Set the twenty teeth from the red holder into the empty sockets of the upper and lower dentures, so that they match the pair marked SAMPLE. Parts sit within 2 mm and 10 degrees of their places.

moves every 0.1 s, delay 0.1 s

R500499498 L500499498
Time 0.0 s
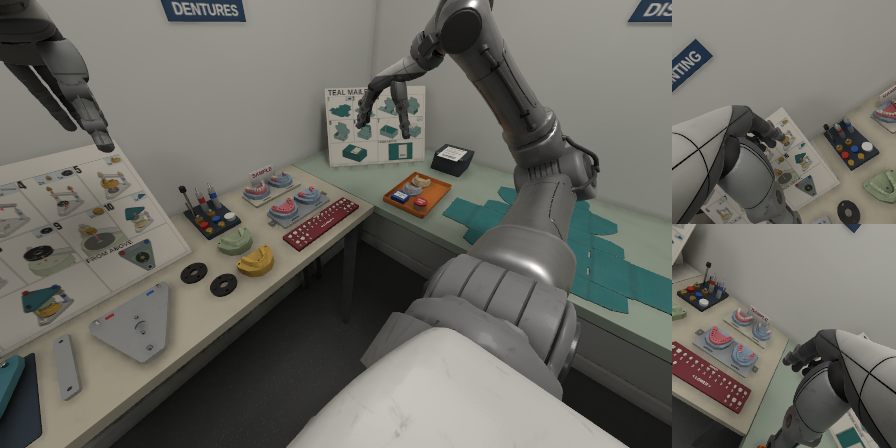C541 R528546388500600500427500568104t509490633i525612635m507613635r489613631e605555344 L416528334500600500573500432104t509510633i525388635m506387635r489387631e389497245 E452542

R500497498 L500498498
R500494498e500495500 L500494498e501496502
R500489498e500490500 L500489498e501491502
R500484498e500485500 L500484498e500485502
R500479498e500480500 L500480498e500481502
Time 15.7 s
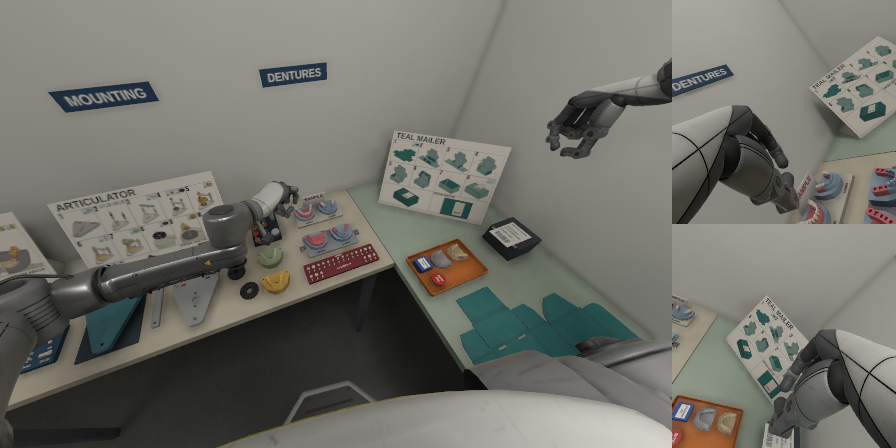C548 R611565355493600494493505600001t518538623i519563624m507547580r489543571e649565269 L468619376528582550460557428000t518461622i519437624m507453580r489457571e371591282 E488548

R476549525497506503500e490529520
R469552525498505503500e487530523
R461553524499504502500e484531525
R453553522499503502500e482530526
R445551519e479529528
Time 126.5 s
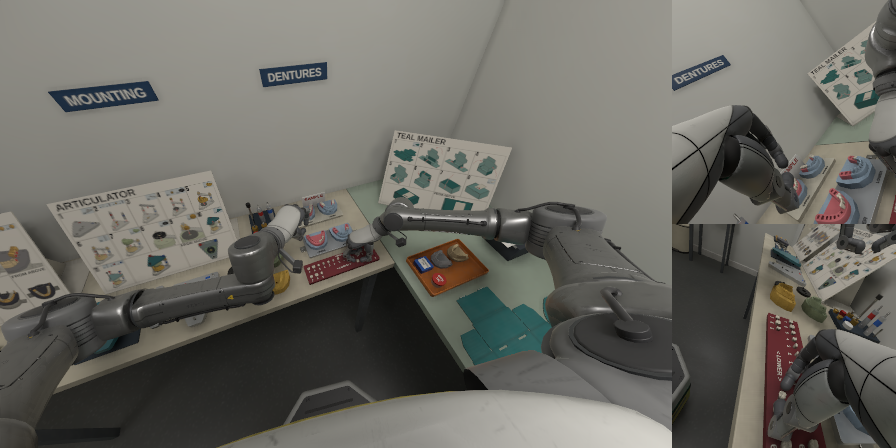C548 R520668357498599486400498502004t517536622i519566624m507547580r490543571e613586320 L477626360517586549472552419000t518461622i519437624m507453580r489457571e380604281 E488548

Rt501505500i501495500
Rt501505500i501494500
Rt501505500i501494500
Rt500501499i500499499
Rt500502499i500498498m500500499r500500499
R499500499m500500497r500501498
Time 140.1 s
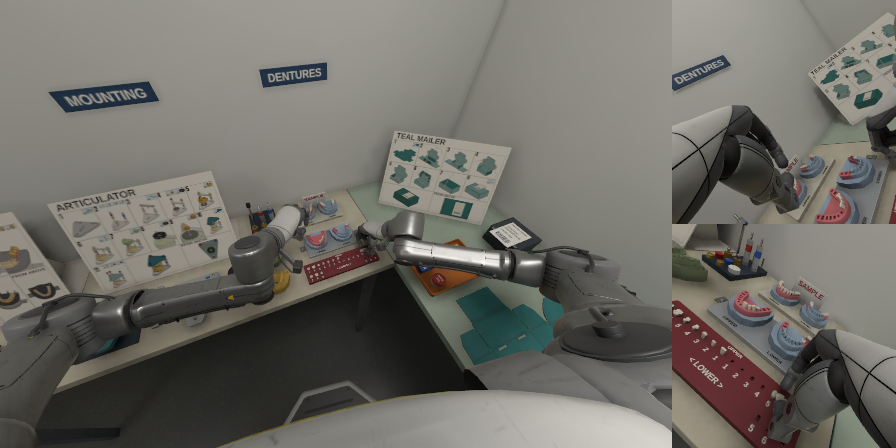C548 R525666368488599493444499583005t517535622i519566624m507547580r490544571e619601303 L477626360517586549472552419000t518461622i519437624m507453580r489457571e380604281 E488548

R499503499
R500502499
hold
hold
hold
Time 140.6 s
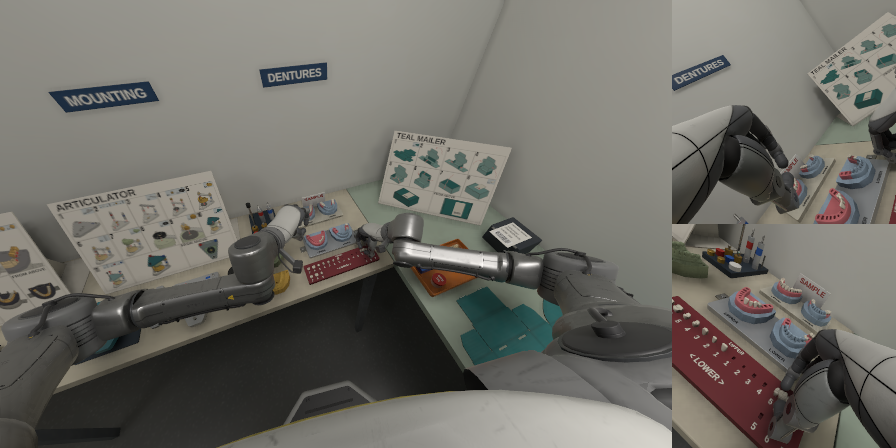C548 R525668368487599493444499583005t517535622i519566624m507547580r490544571e619602302 L477626360517586549472552419000t518461622i519437624m507453580r489457571e380604281 E488548

Rt501504500i500497500
R500499498501499500500t501505500i500495500
Rt501505500
Rt501505500i501495500
Rt500502499i500498499
Rt500502499i500498498m500500498r500500498
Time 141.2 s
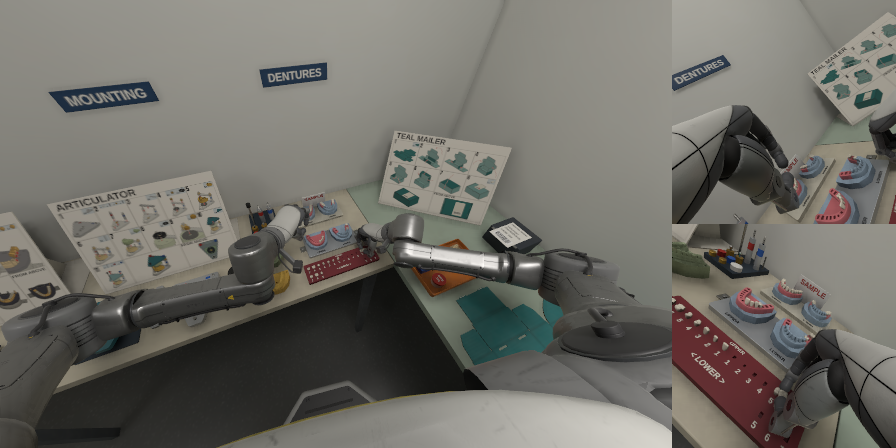C548 R525668368487599494443498582000t518540623i519563625m507547580r490544571e619602302 L477626360517586549472552419000t518461622i519437624m507453580r489457571e380604281 E488548

R499499499m500500497r500500497
R499497499m500500497r500500497
R499495499m500500497r500500498
R500495499
R500494499
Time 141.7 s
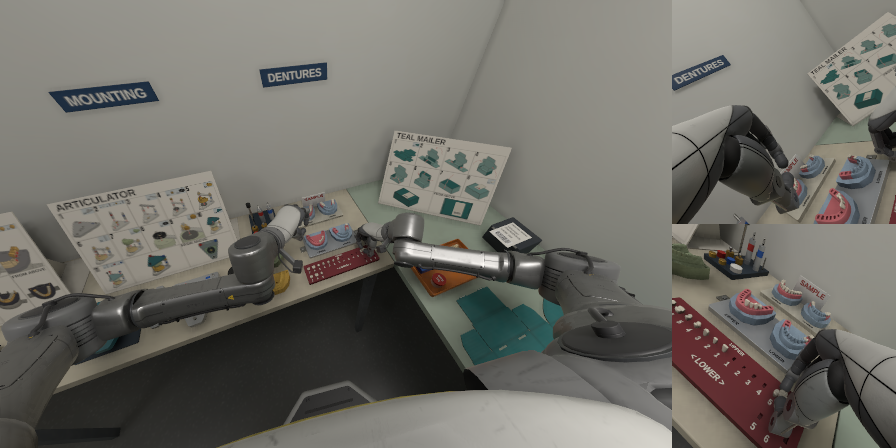C548 R525667368487599494443498582000t518539622i519563623m507547575r490544568e619602302 L477626360517586549472552419000t518461622i519437624m507453580r489457571e380604281 E488548

R499493499
R499495499
hold
hold
R500494499
R499487500500499500500
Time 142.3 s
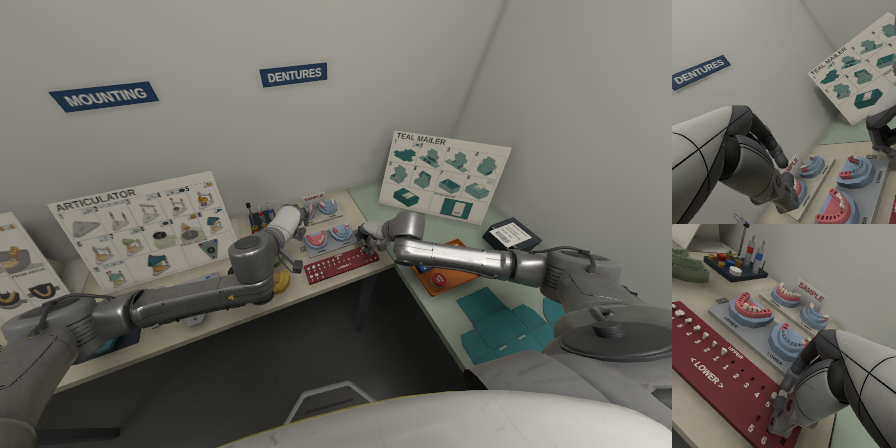C548 R525665368487599494443498582000t518539622i519563623m507547575r490544567e620600303 L477626360517586549472552419000t518461622i519437624m507453580r489457571e380604281 E488548

R496480505500492500500
R492478511500484499500
R488484518500476499500
R485491523499471500500
R483495527499470500500
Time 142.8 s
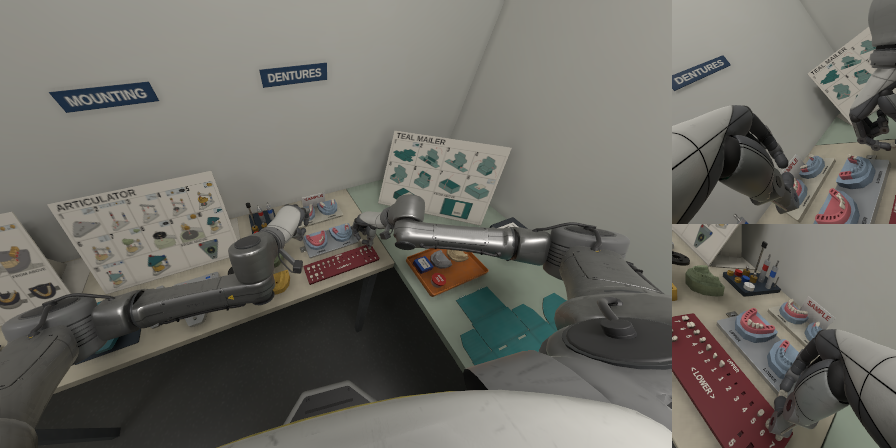C548 R522657373491599491424499565000t518539622i519563623m507547575r490544567e616585317 L477626360516585549472552419000t518461622i519437624m507453580r489457571e380604281 E488548

R483496530500470500500e461472542
R482497529500469500500e455488535
R482496525500469500500e451502529
R484496519500473500500e453508522
R488498514500478500500e458508516
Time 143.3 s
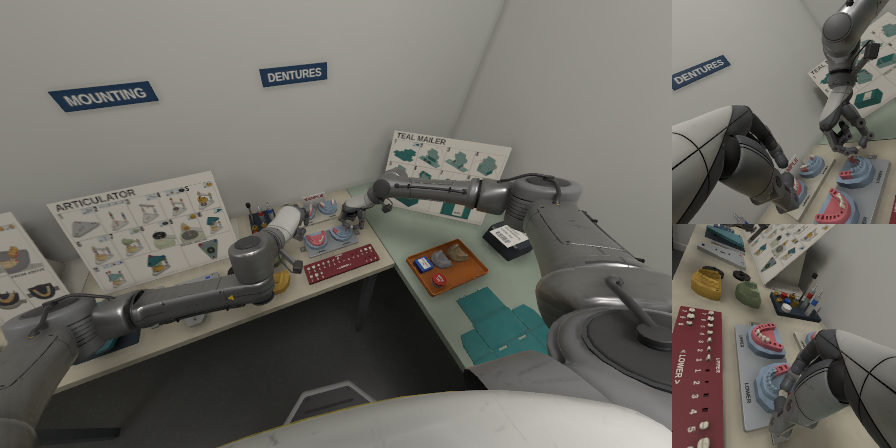C548 R514656388497599487401499515000t518539622i519563623m507547575r490544567e595579334 L477626360516586549472552419000t518461622i519437624m507453580r489457571e380604280 E488548

R494503507500486500500e470507510
R498506502500494500500 L500499498
R500505499
hold
hold
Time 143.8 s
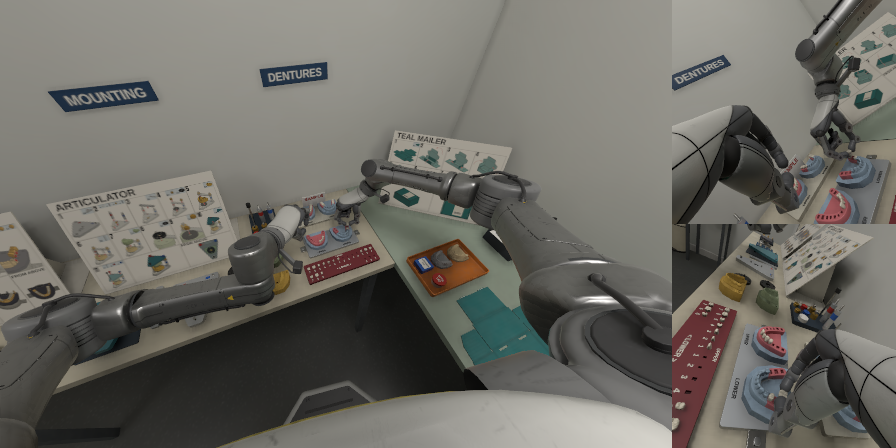C548 R512659391499599486400498498000t518539622i519563623m507547575r490544567e588581336 L477626359517585549472552419000t518461622i519437624m507453580r489457571e380604280 E488548

hold
R500503499
R501506499
R501505498
R500503499
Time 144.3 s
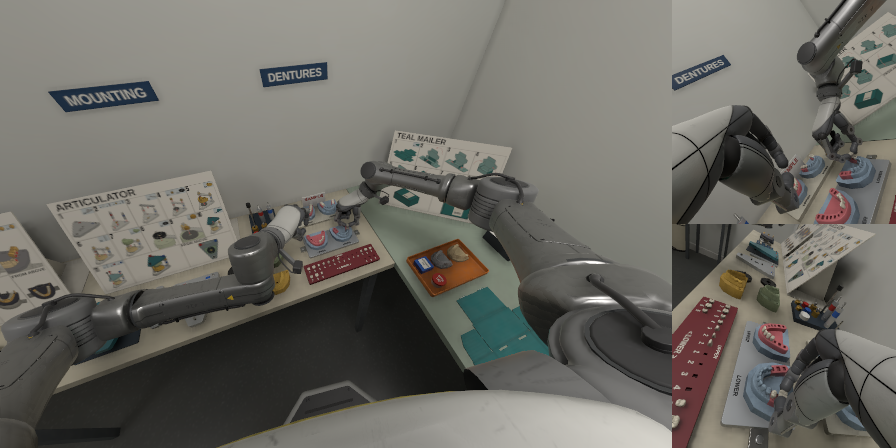C548 R512661391499599486400499498000t518539622i519563623m507547575r490544567e588582336 L477626360517586549472552419000t518461622i519437624m507453580r489457571e380604280 E488548

R500502499
R500502499
hold
hold
hold
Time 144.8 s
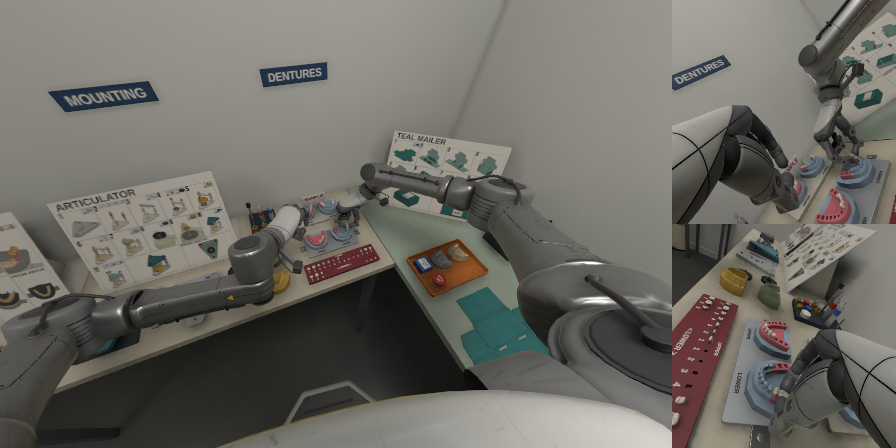C548 R512662391499599486400498498000t518539622i519562623m507547575r490544567e587583336 L477626360517586549472552419000t518461622i519437624m507453580r489457571e380604280 E488548

hold
Rt500501499i500499500
Rt500499500i500499500
Ri500501500
Rt500499500
Rt500499500i500502500
Rt500499500i500502500
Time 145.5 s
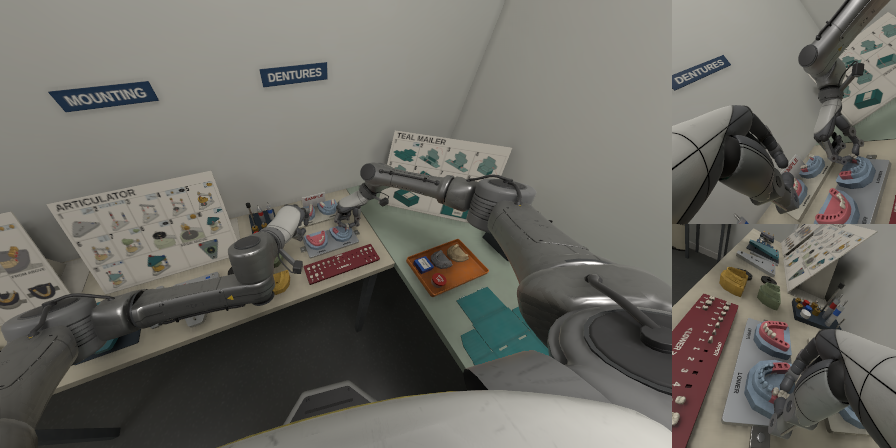C548 R512662391499599486400499498001t518538622i519563623m507547575r490544567e587583336 L477626360517586549472552419000t518461622i519437624m507453580r489457571e380604280 E488548

Rt500498500i500503500
R499499498i499503500
Rt500498500i500501501m500500502r500500502
Rt500499500i500500501r500500503
Rm500500502
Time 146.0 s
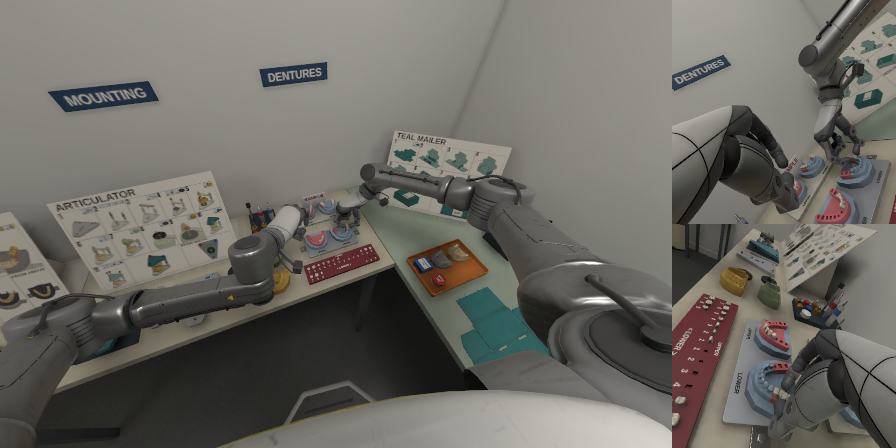C548 R512662391499599486400499498005t517535622i519566624m507547576r490544568e587583336 L477626360517586549472552419000t518461622i519437624m507453580r489457571e380604280 E488548

Rm500500502r500500502
Rm500500502
R500496499m500500502
R500491499m500500502
R502487496501506500500
R505486491501516500500
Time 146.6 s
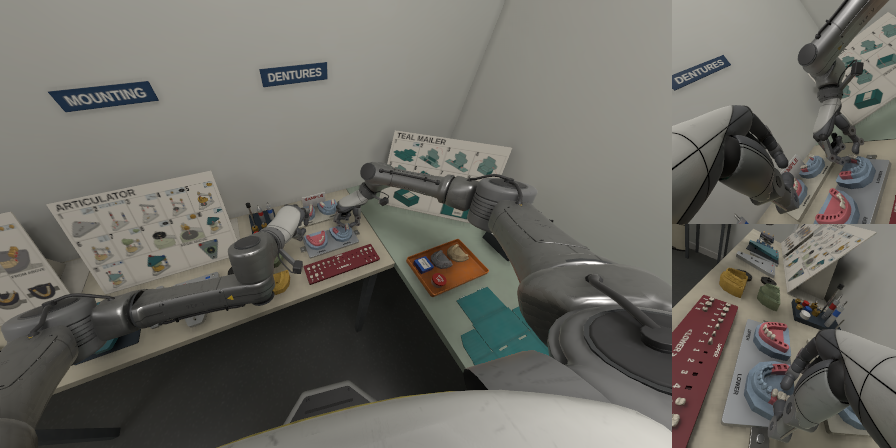C548 R512660391499599486400499499005t517535622i519566624m507547580r490544571e590581335 L477626360517586549472552419000t518461622i519437624m507453580r489457571e380604280 E488548

R509489484500525500500
R512494478500531500500
R514499473500534500500e542504473
R513500471500535501500e539523464
R512501470500536502500e531539458
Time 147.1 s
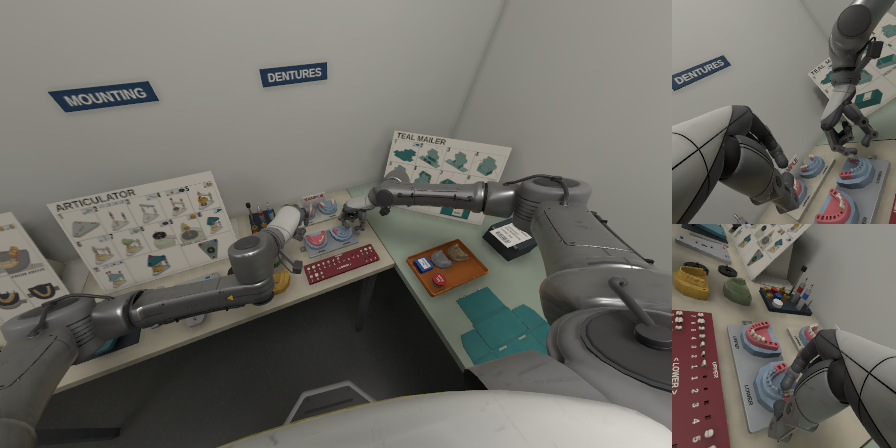C548 R517657381494599488412500548005t517535622i519566624m507547580r490544571e611581323 L477626360517585549472552419000t518461622i519437624m507453580r489457571e380604281 E488548

R513503470501538501500
R513507472501538500500
R511514478501535500500
R508520484501529500500
R504519491501517500500
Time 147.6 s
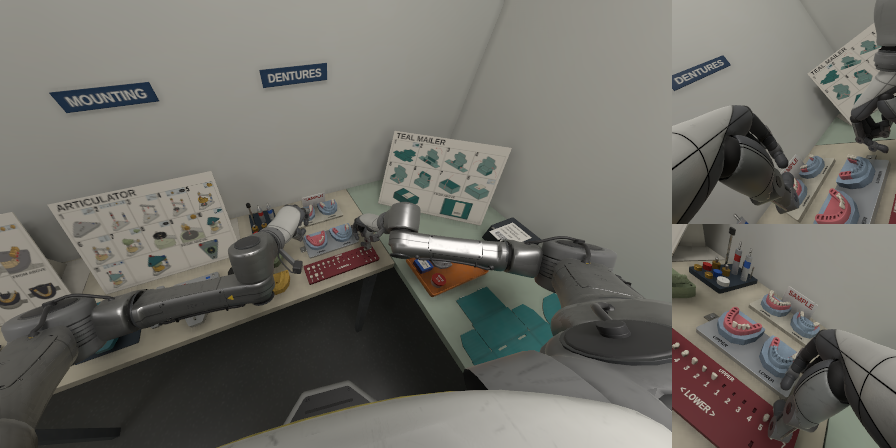C548 R523660369486599496459498591005t517535622i519566624m507547580r490544571e617605302 L477626360517586549472552419000t518461622i519437624m507453580r489457571e380604281 E488548

R502514496500507499500
R501508499
hold
hold
hold
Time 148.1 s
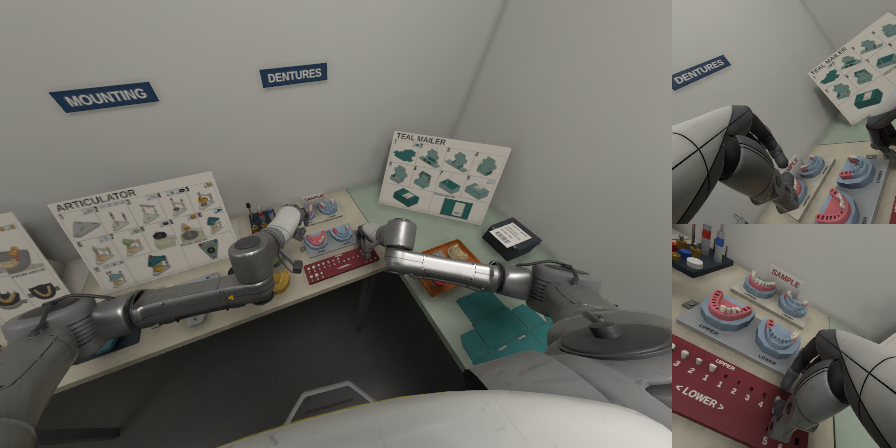C548 R524666367486599497469498595005t517535622i519566624m507547580r490544571e615609299 L477626360517586549472552419000t518461622i519437624m507453580r489457571e380604281 E488548

R500502499
R500506499
R500507499
R499505499
R499503499
hold
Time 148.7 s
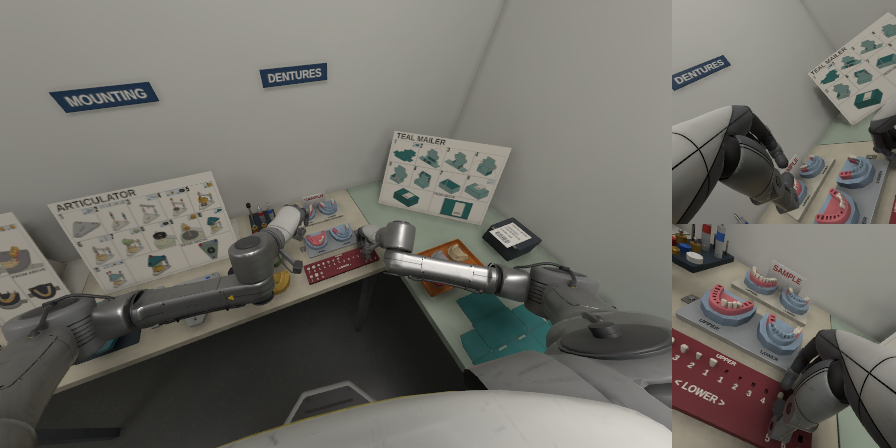C548 R524668367487599497469498595005t517535622i519566624m507547580r490544571e614610299 L477626360517586549472552419000t518461622i519437624m507453580r489457571e380604281 E488548

R500500499
Rt500502500i499498500
Rt501505500i500495500
hold
Rt501505500i501495500
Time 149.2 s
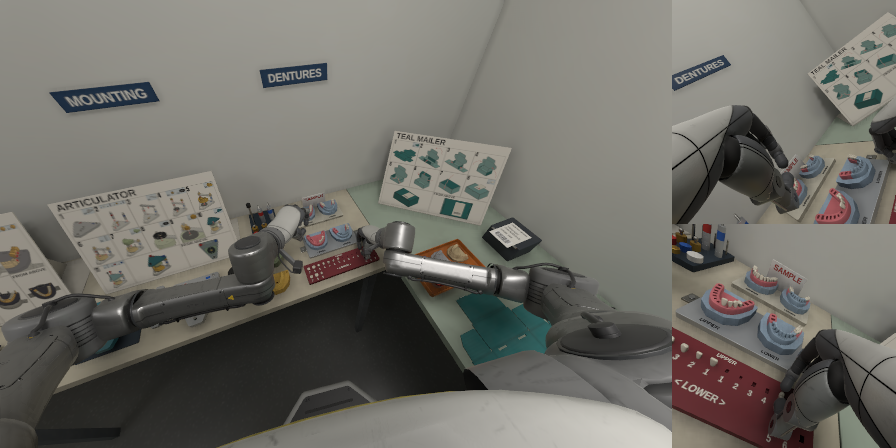C548 R524669368487599497469498595000t518539622i519562624m507547580r490544571e614610299 L477626360517586549472552419000t518461622i519437624m507453580r489457571e380604281 E488548

Rt500502500i500495500
Ri500499500
Rt500502499i500499499m500500498r500500499
Rm500500497r500500498
Rt500504499i500498499r500500497
Rm500500498
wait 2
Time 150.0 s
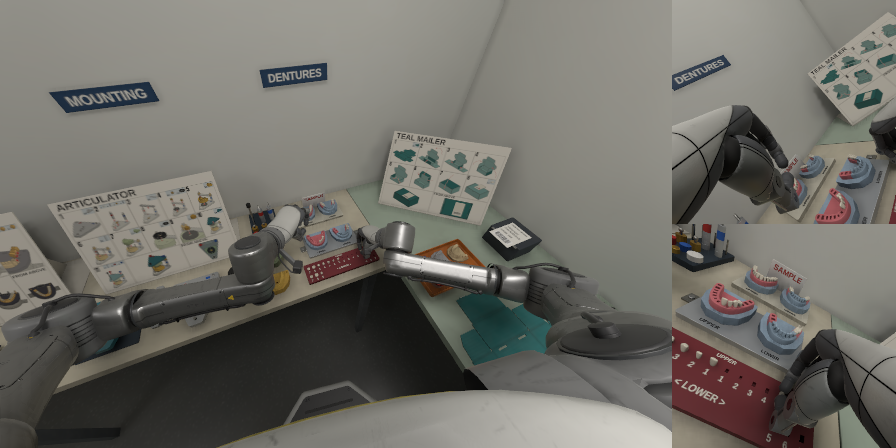C548 R524669368487599497469498595000t518541622i519561623m507547577r490544568e614610299 L477626360517586549472552419000t518461622i519437624m507453580r489457571e380604281 E488548

R500498499
R499497499
R499496499
R499495499
R500495499
hold
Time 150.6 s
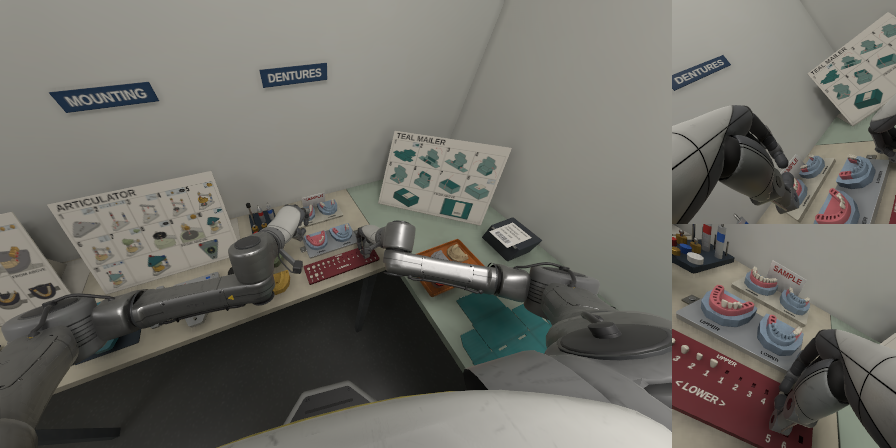C548 R524667367486599497468498595000t518541622i519561624m507547577r490544568e615610299 L477626360517586549472552419000t518461622i519437624m507453580r489457571e380604281 E488548

hold
hold
R500494499
R499487499500499500500
R495481501500495500500
R490477503500489500500
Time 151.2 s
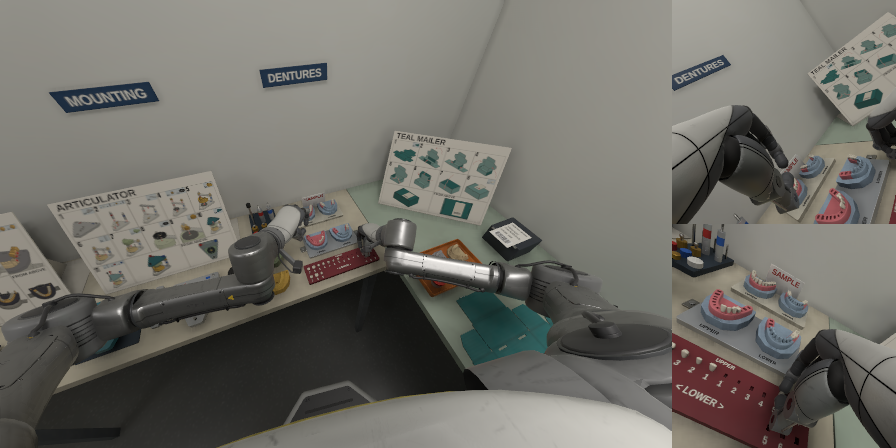C548 R523664367487599497467498594000t518541622i519561624m507547577r490544568e616607301 L477626360517586549472552419000t518461622i519437624m507453580r489457571e380604281 E488548

R483480506500482500500e500473527
R477485507500476500500
R473491509500473500500
R471496511500473500500
R469498511500473501500
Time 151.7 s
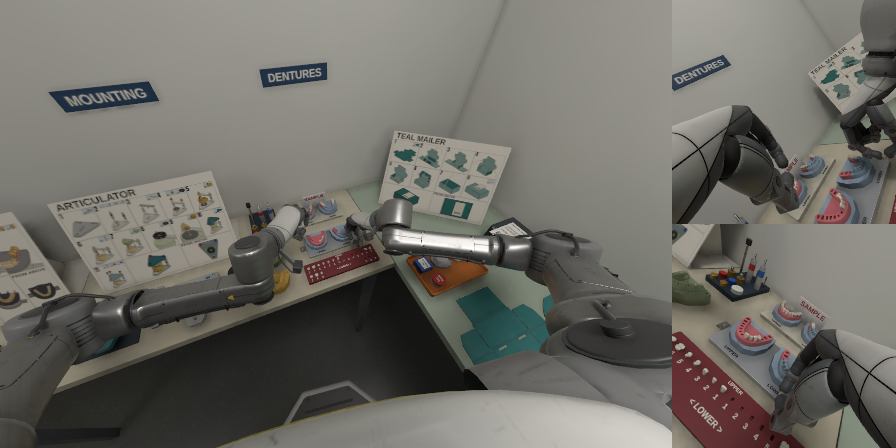C548 R513657371489599493434498575000t518541622i519561624m507547577r490544568e611594317 L477626360516586549472552419000t518461622i519437624m507453580r489457571e380604281 E488548

R468498511500472501500
R468498511500472500500
R469498512500473500500
R470498511500473500500
R473497509500474500500
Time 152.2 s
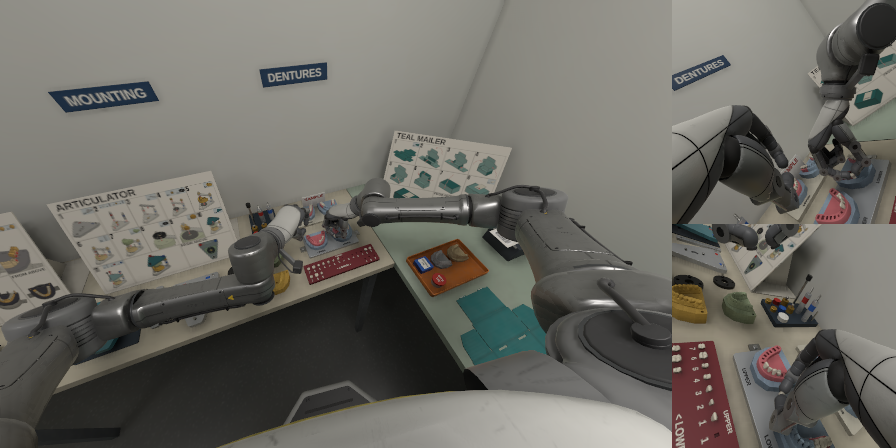C548 R497657378494599488406499534000t518541622i519561624m507547577r490544568e594580335 L477626360516586549473552419000t518461622i519437624m507453580r489457571e380604281 E488548

R479497506500478500500
R486498503500483500500
R493501501500490500500
R497504499
R500504499
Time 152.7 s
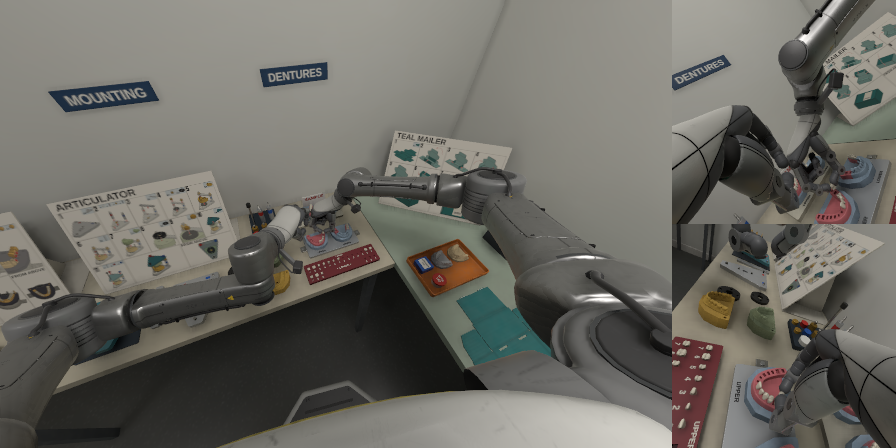C548 R489657381498599487400499504000t518541622i519561624m507547577r490544568e582580339 L477626360517585549473552419000t518461622i519437624m507453580r489457571e381604280 E488548

hold
hold
hold
R500502499
R500505499t500502499m500500499r500500499
R500505499
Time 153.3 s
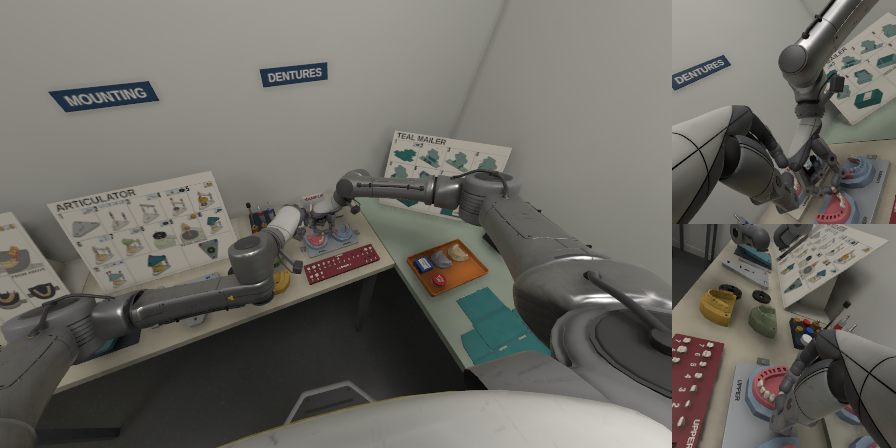C548 R489659381498599487400499504000t518541622i519561624m507547577r490544568e581581339 L477626360517585549472552419000t518461622i519437624m507453580r489457571e381604280 E488548

R499504499
R500502498
R500502498
hold
R500501499
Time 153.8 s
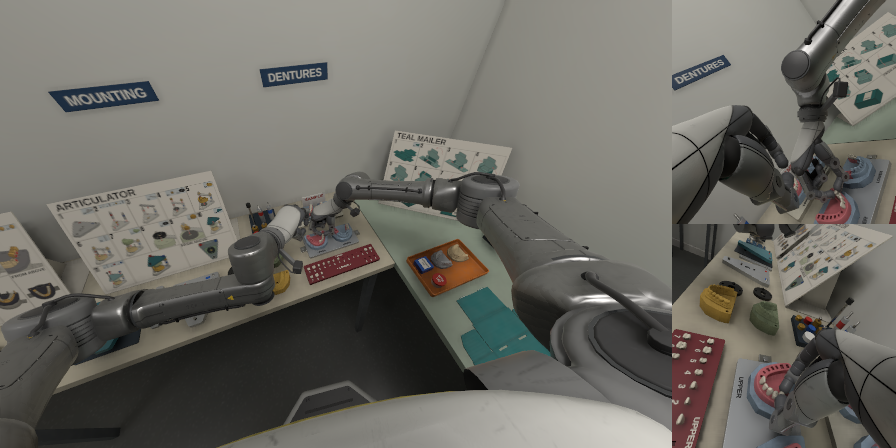C548 R489661381498599487400499504000t518541622i519561624m507547576r490544567e581582339 L477626360517585549472552419000t518461622i519437624m507453580r489457571e381604280 E488548

hold
hold
hold
Rt499501500i500498500
Rt500501500i500499500
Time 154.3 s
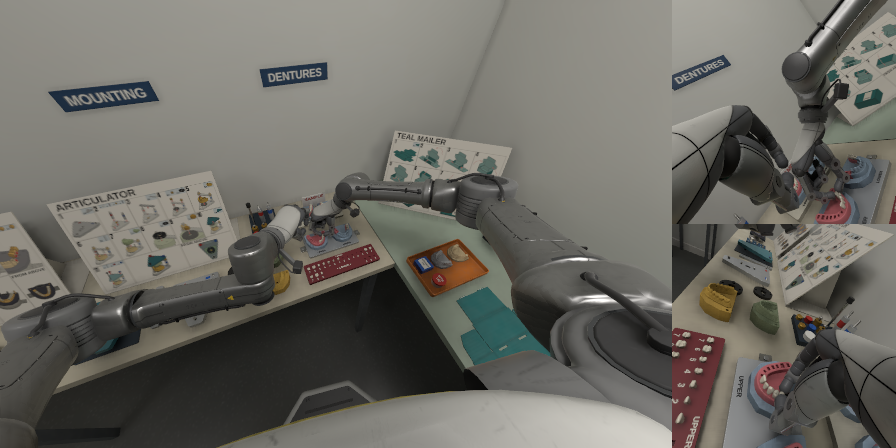C548 R489661381498599487400499504000t518541622i519561624m507547576r490544567e580582338 L477626360517586549472552419000t518461622i519437624m507453580r489457571e381604280 E488548

Rt500499500i500501500
hold
Rt500499500i500502500
Rt500498500
Rt499497500i499503500
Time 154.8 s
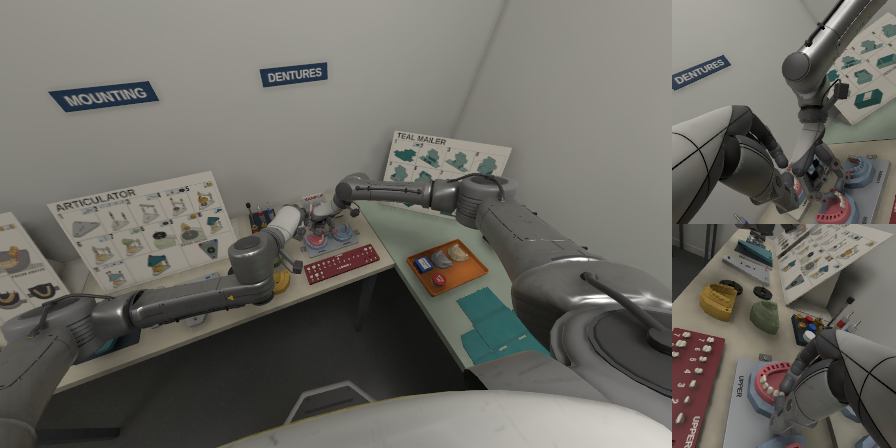C548 R489661381498599487400499504000t518540622i519563624m507547576r490544567e580582339 L477626360517586549472552419000t518461622i519437624m507453580r489457571e381604280 E488548

Rt499497500m500500501r500500501
Rm500500502r500500503
hold
R501497499t500499500m499500502r500500503
R501491499m499500502
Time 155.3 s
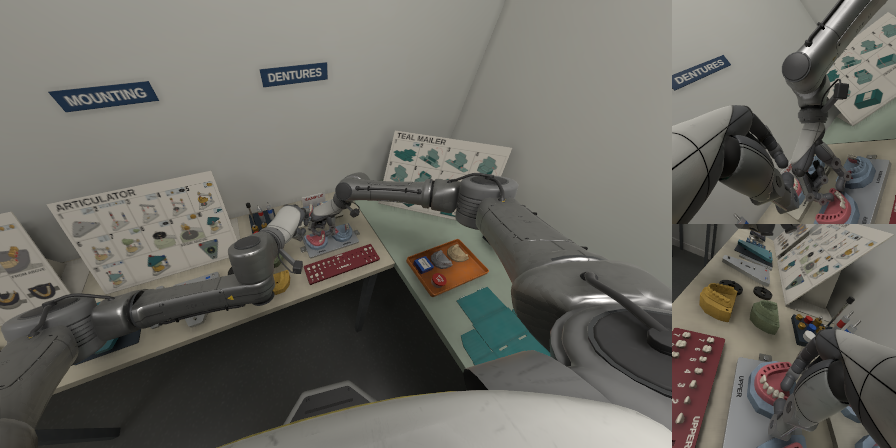C548 R489661381498599487400499504003t517537622i518565624m507547577r490544570e581582339 L477626360517586549472552419000t518461622i519437624m507453580r489457571e381604280 E488548

R506488498500506500500m500500502
R515487495500515500500
R529491492500524500500
R542496489500532500500
R549499486500536501500
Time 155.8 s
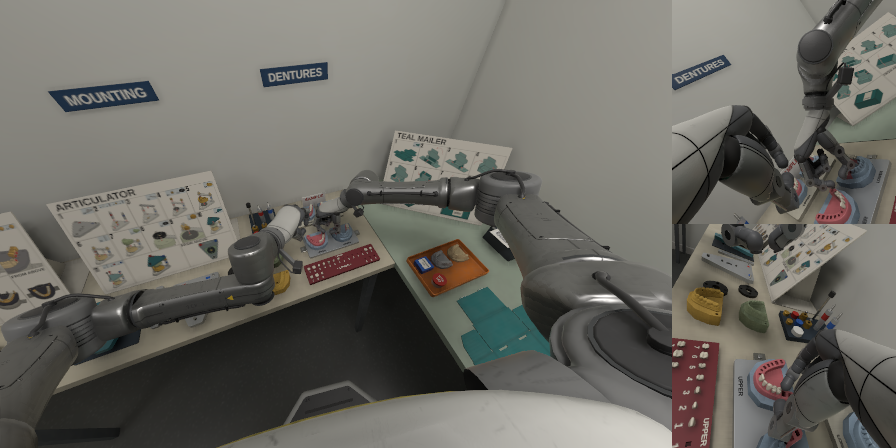C548 R498657379496599488405499530004t517536622i518566624m507547579r490544571e598578333 L477626360517585549472552419000t518461622i519437624m507453580r489457571e381604280 E488548

R552500485500537501500
R553502485500537501500
R552504486500538501500
R545509488500536500500
R535517491500531500500
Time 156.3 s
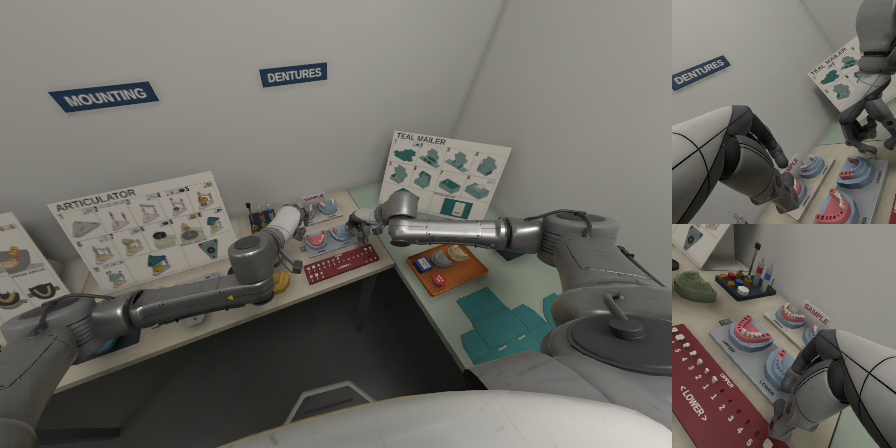C548 R524657372487599493445498583004t517536622i518566624m507547579r490544571e621592308 L477626360517586549472552419000t518461622i519437624m507453580r489457571e380604281 E488548

R523520494501522499500
R511518497501512499500
R503512499
R500505499500501499500
hold
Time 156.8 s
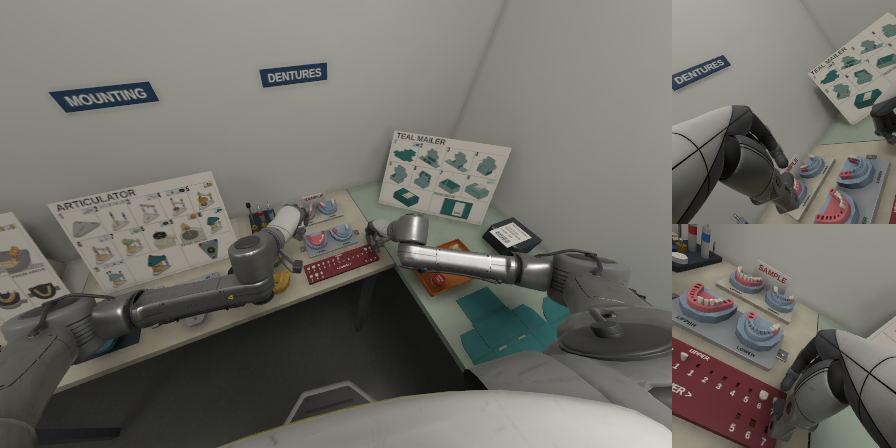C548 R532665371486599498469498595004t517536622i518566624m507547579r490544571e621601300 L477626360517586549472552419000t518461622i519437624m507453580r489457571e380604281 E488548

hold
hold
R499503498
R499507499
R500508499
R500506499
